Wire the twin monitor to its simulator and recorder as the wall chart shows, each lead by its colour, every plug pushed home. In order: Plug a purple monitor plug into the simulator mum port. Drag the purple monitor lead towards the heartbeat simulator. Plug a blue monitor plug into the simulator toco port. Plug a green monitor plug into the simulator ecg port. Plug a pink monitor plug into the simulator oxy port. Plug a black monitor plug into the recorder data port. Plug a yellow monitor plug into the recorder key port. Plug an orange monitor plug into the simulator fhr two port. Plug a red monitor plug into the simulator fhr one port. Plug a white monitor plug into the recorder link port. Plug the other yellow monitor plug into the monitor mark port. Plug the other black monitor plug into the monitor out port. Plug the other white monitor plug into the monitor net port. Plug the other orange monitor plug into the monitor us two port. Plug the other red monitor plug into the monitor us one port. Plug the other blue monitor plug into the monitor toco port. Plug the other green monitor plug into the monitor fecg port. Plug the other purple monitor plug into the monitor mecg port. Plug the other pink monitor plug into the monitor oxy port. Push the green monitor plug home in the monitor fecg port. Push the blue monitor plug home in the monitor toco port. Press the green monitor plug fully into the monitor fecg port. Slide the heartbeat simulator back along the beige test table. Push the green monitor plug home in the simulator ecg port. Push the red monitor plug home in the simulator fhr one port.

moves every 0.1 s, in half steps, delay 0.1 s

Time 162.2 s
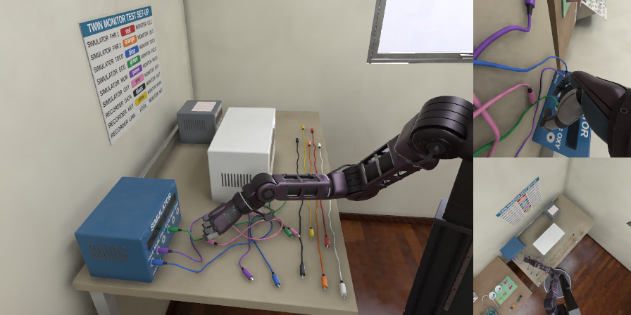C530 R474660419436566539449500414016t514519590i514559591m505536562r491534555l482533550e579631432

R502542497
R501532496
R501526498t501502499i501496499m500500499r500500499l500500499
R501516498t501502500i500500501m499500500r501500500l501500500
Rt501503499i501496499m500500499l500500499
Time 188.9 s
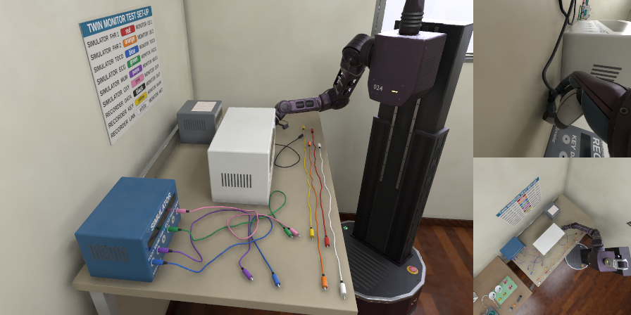C530 R511668576425565511485500401005t514526590i516549592m506538552r491536546l482535542e610631607

Rt499492500i499511500m500499503r500499502l500499502
Rt500492500i499512500m500499505r500499503l500498504
R500500497t500497500i499511499r500498506l500499503
Ri499503500m500500505r500498504l501499505
R500488497i499498500m500500505r501498503
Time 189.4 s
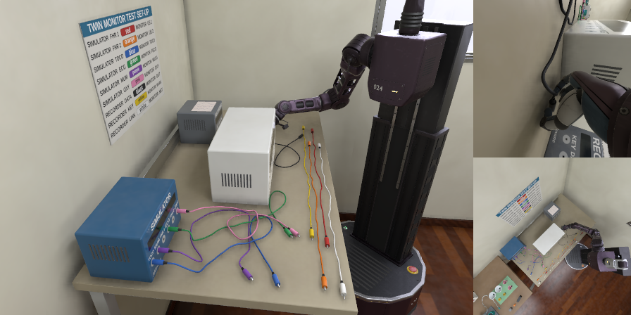C530 R511668576425565511485500401019t514519590i514562591m506537556r491534551l481534546e609631607

R501468498m500500505r500499502l501499503
R500448500i500498500r500500502
R498436499l500500501e495490511
R500438497e493492510
R500448497r500500501e493492510
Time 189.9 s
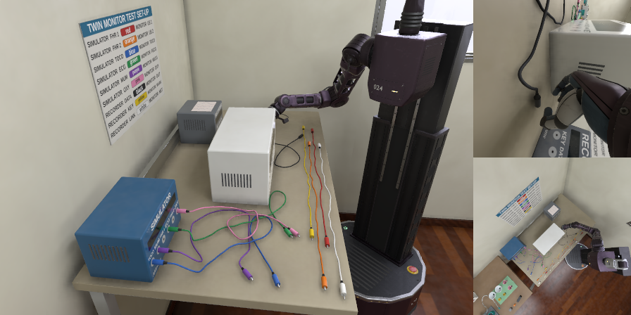C530 R510657576425565511485500401016t514520590i514559591m506537562r492533554l482533550e609629609

R500468497
R498486499r500501501
hold
hold
R501502498t500501500i500499500
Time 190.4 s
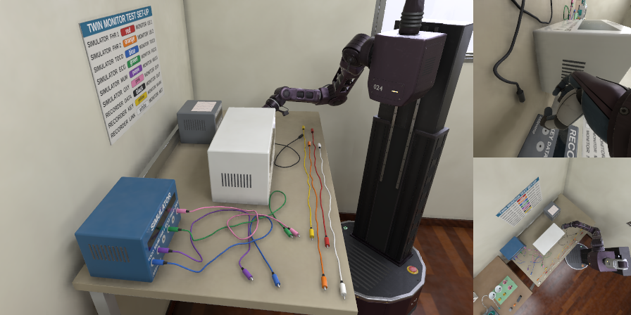C530 R510651576425565511485500401016t514520590i514559591m506537562r492534555l482533550e608628610

R501514498500502500500t500502499i500498499
R498530499501504498500t500508497i501492497m500500499r500500498l500500499
R497546500501504498500t500503499i500497499m500500501r500499500l501500500
R497554500500504500500t501508498i501493498m500500498r500500498l500500499
R498550499500504500500t500498501i500500501m500500501r500500501l500500501
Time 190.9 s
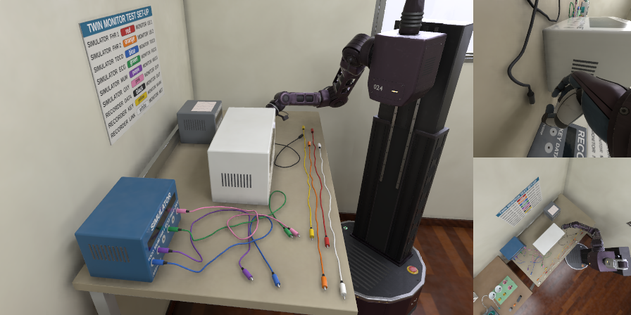C530 R510660576426566514482500402007t514525589i515554590m506537562r492534555l482533549e609630608

R500542497t501503499i501495499m500500499r500501499l500500499
R501532498t500496502i499504502m500500502r500500501l500500501
R501526498r500500501
R501516498
hold
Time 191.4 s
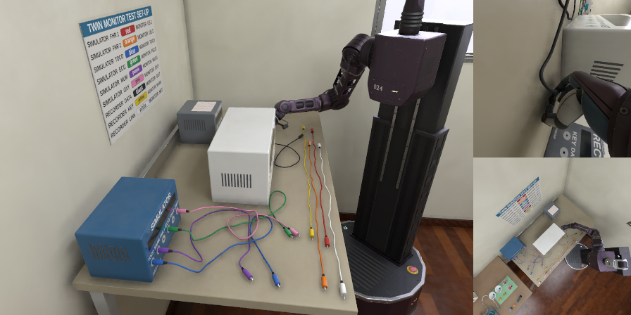C530 R510668576426566514481500402010t514524590i514556591m506537563r492534555l482533550e609632606

hold
Rt500498501
hold
R500500500499500494500
R500498503498500486500i500501501e489500502
R500496503497500483500t501499501
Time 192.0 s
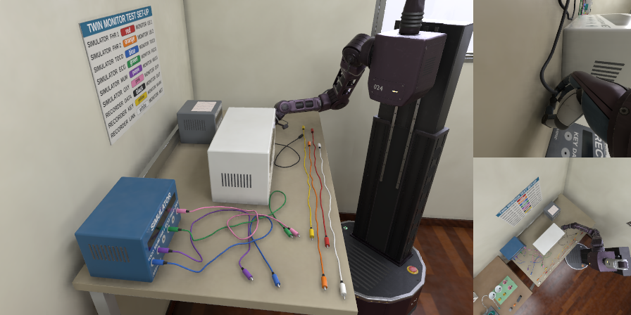C530 R510668577429569514481500402012t514522591i514556591m506537563r492534555l482533550e608632606

R500496500498500486500
Rt501500500
R501498498
Ri500499499
hold
Rt500505500i501495500
hold
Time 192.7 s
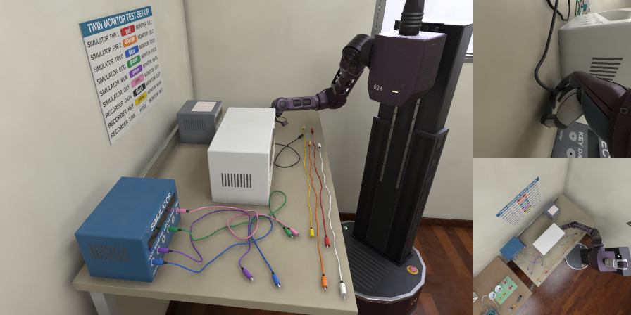C530 R510668577434574513481500402012t515522591i514556591m506537563r492534555l482533550e606631607

Ri501495500
Ri500495500
Rt500501500i500495500
Rt500499500i500499500
Rt500506496i501494496m500500498r500500499l501500499
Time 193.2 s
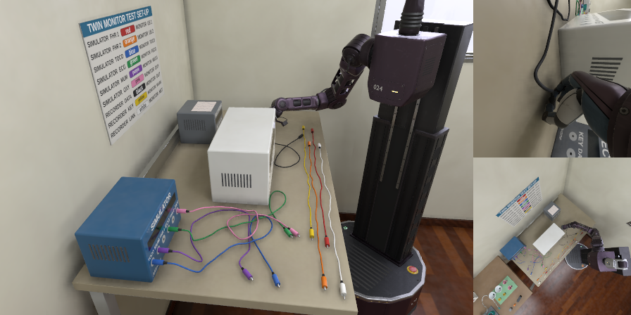C530 R510668577433574513481500402004t515526591i515549592m506537563r492534555l482533550e606631607

Rt502514492i503487491m500500497r500500497l501500498
R500496497t502519488i504483487
R500484497t502517490m500500497l501500498
R500470497t502518491i504482488m500500497r500500498l500500498
R501456498t502514494i503486492m500500498r500500498
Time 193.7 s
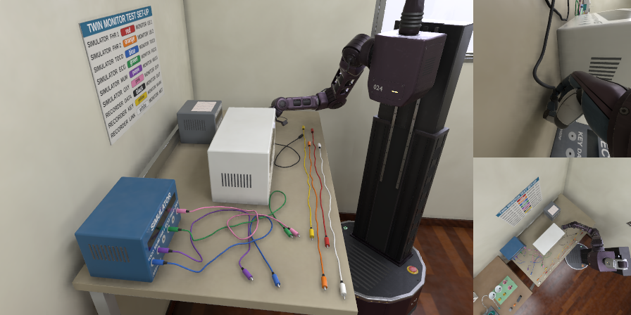C530 R510666577434574513481500402000t516532588i516544588m506537557r492534553l483533548e606630608

R501450498t500511495i502491496m500501498r500500498l500500498
R501456498t500512494i502490494r500500498
R500468497t501513493i503489493m500500498r500500498l500501498
R500482497i503488492r500500498
Rt501514492r500501498l500501498
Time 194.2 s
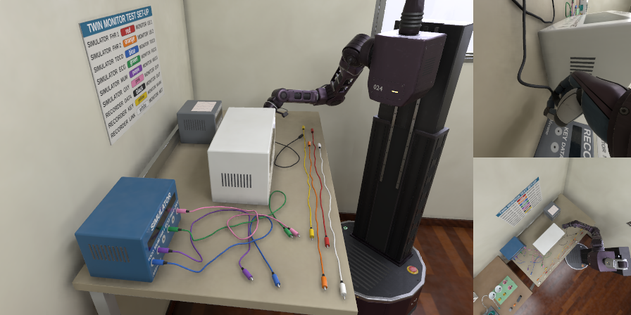C530 R510656577433574513481500402000t516533589i516541590m506538553r492534549l482533545e605628611

hold
Ri503487491l500501499
hold
Rt500512493i502491493m500500501
Rt499501497i500502498m500500502r500500502l500500501
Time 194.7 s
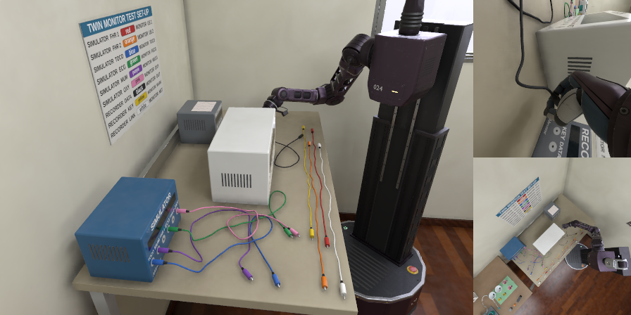C530 R510655577434574513481500402000t516533590i516541591m506538552r492535548l482535543e605628611

Rt498490501i498514501m500499505r500500504l501498505
Rt498487500i497517501m500499508r500499504l500499504
Rt499487501m500499508
Ri499507500m499500506r500500502l500500501
Rt500497500m500500502r500500502l500500501
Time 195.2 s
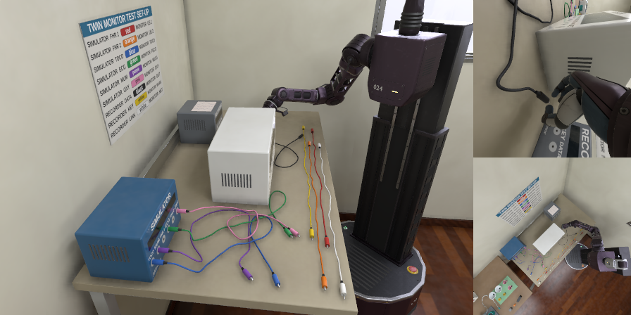C530 R510655577433574513481500402014t514521590i514558591m506536561r492534552l482534547e605628611

Rl500500501
Rr500500502l500500501
Rl501499502
hold
hold
R504496498500492503500t500502500
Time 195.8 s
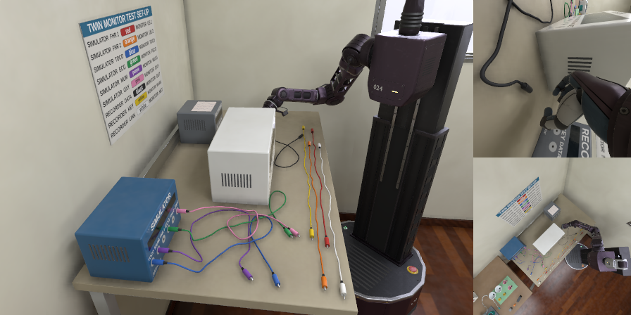C530 R510655577434574513481500402016t514519590i514560591m506536562r492534555l482533550e605628611

R508492496499480504500t500505499i501495499m500500499l500500499
R513490495500470507500t500503500i500497500m499500500l500501500
R516488494500462510500t500506498i501493498m500500499r500500499l500500499e501478520
R517488493500462510500t500500501i500500501m500500501r499500500l500500501
R516488492499464509500t501503499i501495498m500500499r500500499l500500499
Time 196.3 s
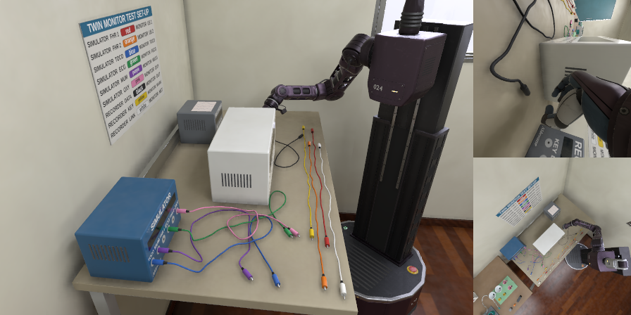C530 R513653575428569495507500400008t514525589i515554590m505536562r492534555l482533550e606623615

R512492494500470507500t500498501i499502501m500500501r500500501l500500501
R508494496499480504500
R505496496500490503500
hold
hold
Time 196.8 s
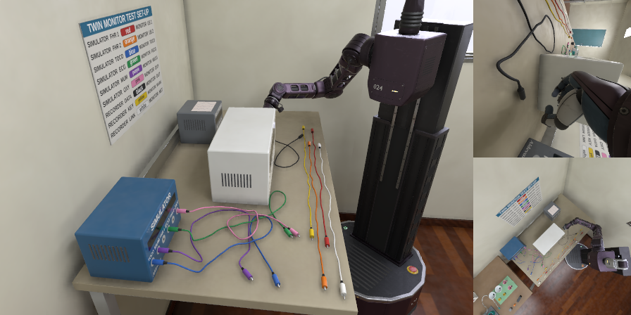C530 R515651574427566483523500403011t514523590i514556591m505536563r492534556l482533550e605622617

hold
R501514498502498494500
R501530498503496490500
R501544498503494485500
R503550500504494483500
R501548498505496486500
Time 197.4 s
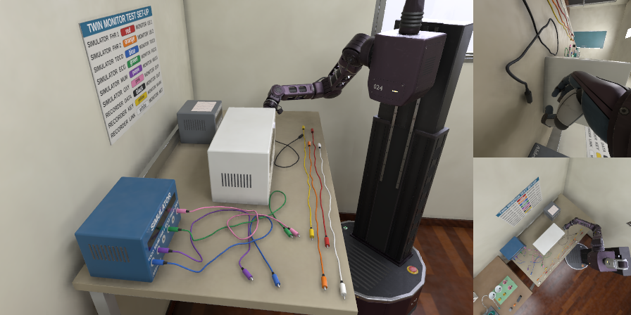C530 R516658574433572482526500403011t514523590i514556591m505536563r492534556l482533550e601622616

R501540498503498492500
R501532498
R501526498
R501516498
hold
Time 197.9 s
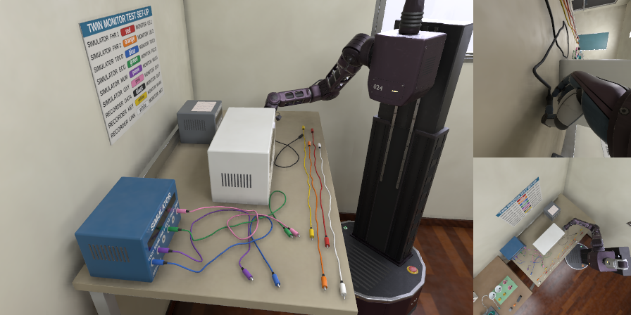C530 R516668575436575482528500404011t514523590i514556591m505536563r492534556l482533550e600624614

hold
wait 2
Rt500505500i500495500
hold
Ri501495500
Ri501495500
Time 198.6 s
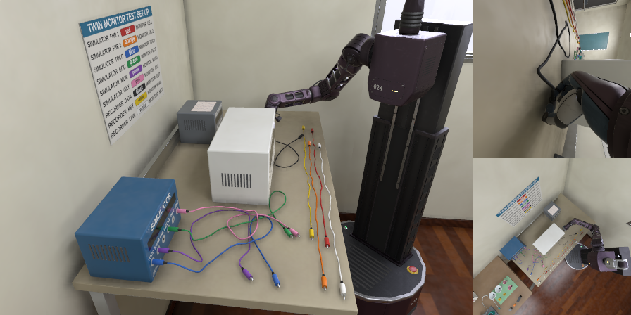C530 R516668575436575482527500404004t514527590i515552592m505536563r492534556l482533550e600624614

Ri500495500
Rt500500499i500497498l500500499
Rt502509495i502491494m500500498r500500498l500500498
Rt503517490i504485489m500500497
R500496497t503518490i504484489r500500497l501500498
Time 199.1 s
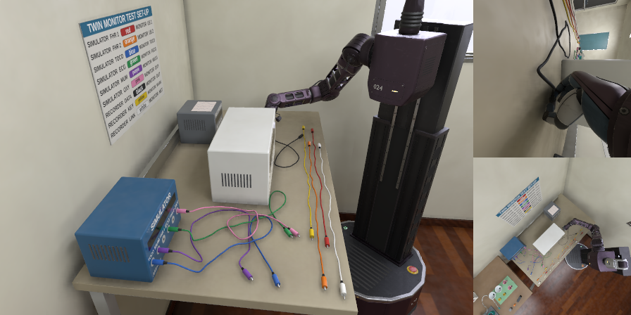C530 R516668575436575482527500404002t515528589i515548591m505536561r492534554l482533549e600624614

R500484497m500500497l501501498
R501468498t501512495i503488494m500500497r500500498
R501456498t500507498i501492497r500500498l500500498
R501452498m500500497r500500498l500500498
R500456497i502491495r500500498
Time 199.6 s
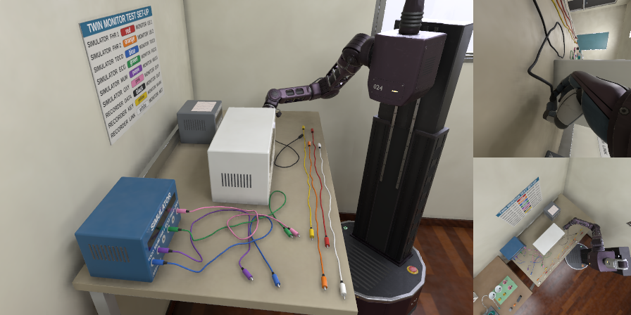C530 R516660575436575482527500404001t515529590i515548592m506537557r492534551l482533546e600621617

R501466498m500500497r500500498l500500498
R500482497
R500494497m500501498r500501498l500501498
hold
hold
R484496508499506502500
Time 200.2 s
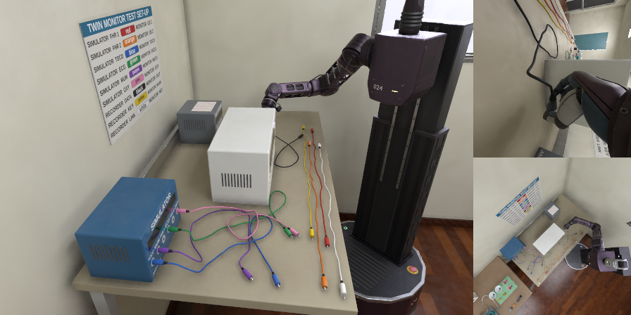C530 R516655574436575482527500404002t514529590i516548592m506538553r492535548l482534543e600619618

R464494519500516503500r499501499l500501500
R444490531503526507500
R429488538503532510500
R414484545504540512500t502510495i502489493r500501499
R406488549505542511500t502512494i502487492
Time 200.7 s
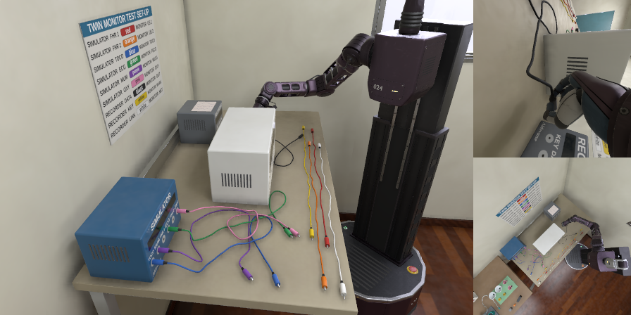C530 R500653584430571499504502400002t514529590i515548592m506538553r491536547l482535543e593620616

R414502542503534510500t502514493i503486491
R428516530503522507500t502516491i503484489
R448524515502512504500t503517490i504483488
R464524506t503518490i504482487
R483516500t503519490i504482487
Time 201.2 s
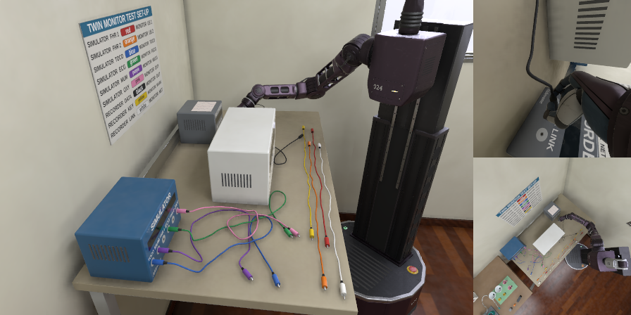C530 R483656591427568512486503401000t515530589i516547591m506538553r492536547l482535543e582620611

Rt503517491i504483488
Rt502512494i503487492m500501499l500500499
Rt502508497i502491495
R504498498
R520498497
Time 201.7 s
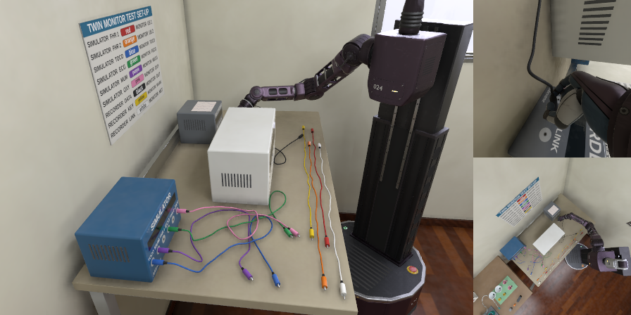C530 R483657591427568513486503401002t515529590i517547592m506538552r492536546l481535542e582621611

R539496493499500502500
R560494491
R575492487498500503500
R592490484t502510496i500489494l500500501
R598492483496500502500t502512494i500488492m500499501
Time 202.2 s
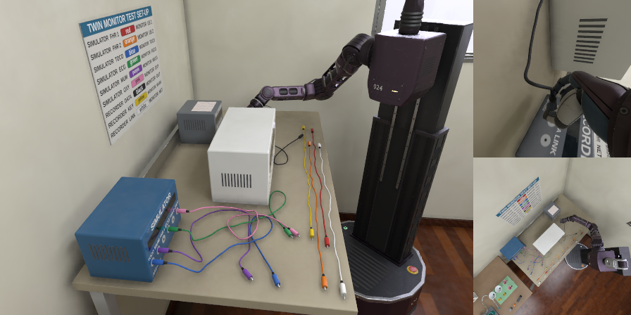C530 R499656589426566512486502401002t515529590i517547592m506539552r492536546l481535542e598623615

R589502485t503514493i502486491
R570514488499498502500t503516492i502484489
R540526492499498502500t503518491i503483488
R516536494t503517491i504484489
R505538496t502511495i502488493m500501499l500500499
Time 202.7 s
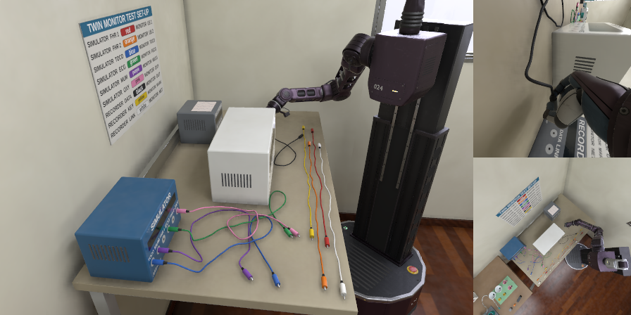C530 R514660587425566510486500401000t515530589i516547591m506538553r492536546l481536543e613625614

R501536496t502507498i502491495
R500534497
R501530498t502508497l501500500
R501518498i499490494
hold
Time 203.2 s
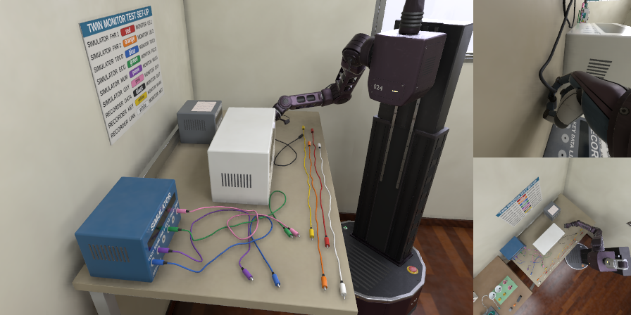C530 R514668587425566510487500401001t515529590i518547591m506539552r492536546l482536542e613627611

Rt502511494i500489493
Rt502509496i502491495
Rt501508497i501493496
R500500497t500502499i500497499
Rt500499500i500501500
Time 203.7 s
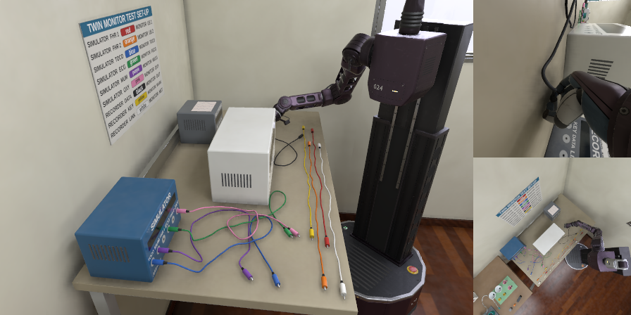C530 R514668587425566510487500401002t515529590i515547592m506539552r492536546l482536542e613627611

Rt500497500i500503500
Rt500495500i499505500
Rt499490501i498512499m500499504r500499503l500498502
Rt499489501i498512499m500498506l501498505
Rt499490501i499506500m500500506r500498506l500499503
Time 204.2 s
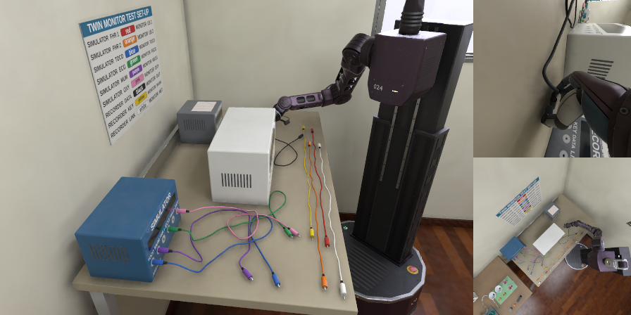C530 R514668587425566510487500401017t514519591i514559591m506537555r492535549l482534544e613627611

R500496497t500494499m500500505r500499503l500499504
R500480497t500500499m500500504l500499503
R500460497t500505500i500499500m500499503r500500502l501499503
R500442497t500506500
R500434497500502500500m500500501
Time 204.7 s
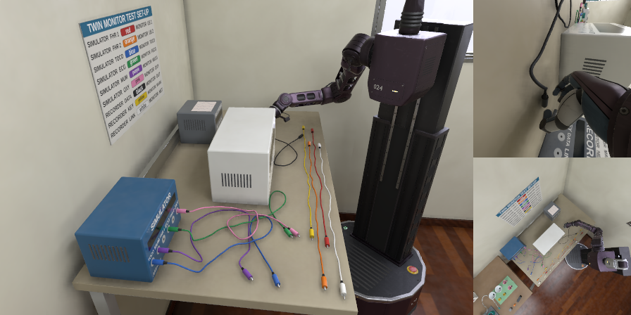C530 R514661587425566510486500401018t514518591i514560592m506537562r492534553l482532549e613625614

R498440499r500500502l500500501
R500456497
R498476496
hold
hold
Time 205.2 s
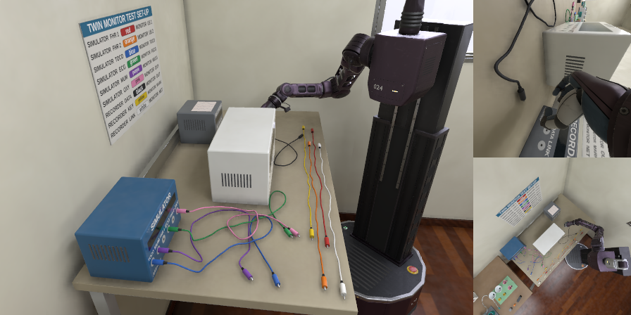C530 R514651587425566511486500401016t514520590i514559591m506537562r492534555l482532550e613622617

hold
R501516498500502500500t500503500i500497500
R501532498t501504499i501495498
R500546497502504501500t500502500i500497500
R501552496502506501500t501505498i501495498m500500499r500500499l500501499
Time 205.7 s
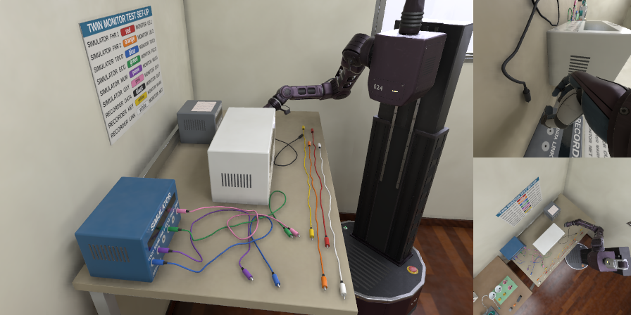C530 R514657587425566512484500401011t514523590i515556590m506537562r492534555l482532550e613624615

R501550496t500500501i500501501m500500501r500500501l500501500
R500542497500502500500t500503499i500496499m500500499r500500499l500500499
R501534498t500498501i500502501m500500501r500500501l500500501
R501528498i500502501
R502516497
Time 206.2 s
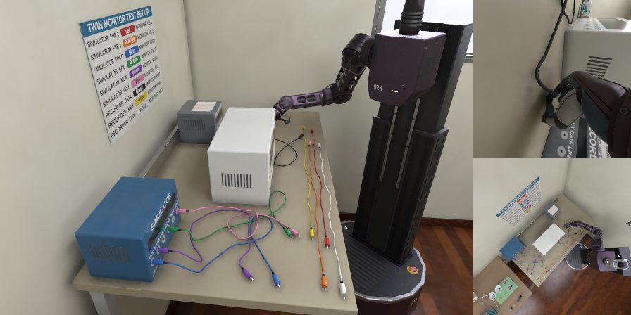C530 R514668587426565514482500402010t514524590i515555591m506537562r492534555l482533550e614627611

hold
hold
Rt500499500
R498500499500500497500t500499501
R500500500500502490500
R500498500497502483500t501499501
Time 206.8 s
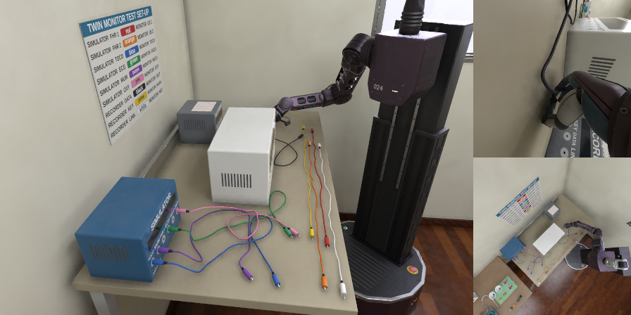C530 R514668587427567514481500402011t514523590i515556591m506537563r492534556l482533550e613627612

R502496501497500480500i499501500
R500494503497500483500t501499500
hold
Ri500499500
R501500496501500498500i500499500
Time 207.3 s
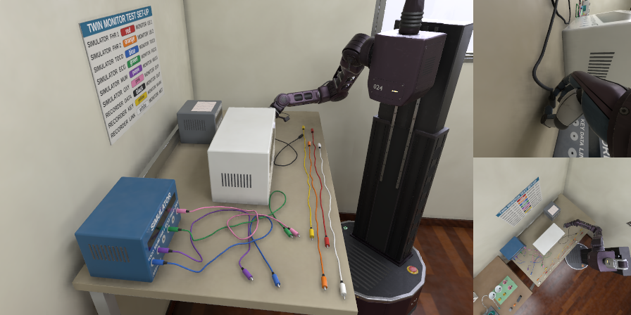C530 R514668587435575513481500402012t515522591i514557592m506537563r492534556l482533550e610625614

Rt500501500
hold
Rt500505500i501495500
hold
Ri501495500
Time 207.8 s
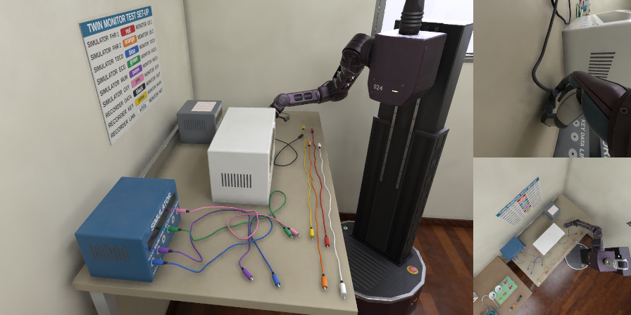C530 R514668587436575513481501402007t515525591i515553592m506537563r492534556l482533550e610625614

Rt500502500i500495500
Ri500495500
Rt500498499i500499499
Rt501506496i502493496m500500498r500500499l501500499
Rt502514492i503487491m500500497r500500497l501500498
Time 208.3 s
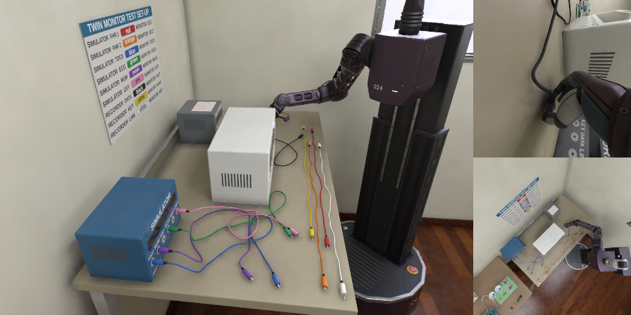C530 R514668587436575513481501402004t515526590i516549591m506537562r492534556l482533550e610625614

R501496498t502519489i503484488
R501484498t502518490m500500497l501500498
R500470497t502515493i503485491r500500498l500500498
R500456497t501510496i502489494m500500497r500500498
R498450499t500508497i501491496r500500498l500500498
